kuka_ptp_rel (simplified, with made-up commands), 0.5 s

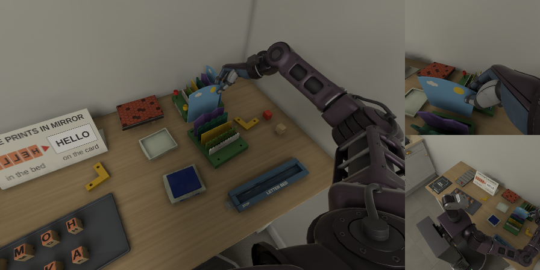R joints 51 57 -43 78 103 -57 9, 567 -253 145, -9 64 -76, 99 14 0, 0, tips 12 33 105, 20 43 105, 4 44 105, -9 36 47, -19 35 42. Torso joints 720. Base. Camera 121 -30 553, 57 -22 -79, -36 -93 0

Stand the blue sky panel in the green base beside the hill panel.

PTP_REL {A1 -3.74, A2 1.63, A3 0.66, A4 2.27, A5 0.89, A6 2.35, A7 -1.04}
